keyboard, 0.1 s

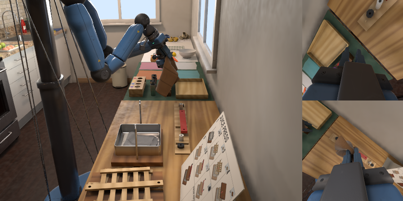R 81 343 1379, 58 81 13, 60 -31 -74, 12. L 106 537 1650, 34 94 -1, -83 30 -47, 23. Base. Camera 709, -1 40 92, 100 3 0

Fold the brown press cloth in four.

R> w1 x6
